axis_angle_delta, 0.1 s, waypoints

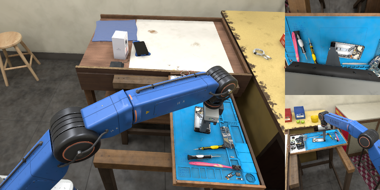R 1076 348 741, 1 0 -100, 15 99 0, 0. Camera 840 -173 1470, -4 70 -72, 100 6 0

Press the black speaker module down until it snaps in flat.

position: 0.0 -0.1 -0.6; rotation: -0.07 0.67 -0.74 0.7; gripper: 0.0
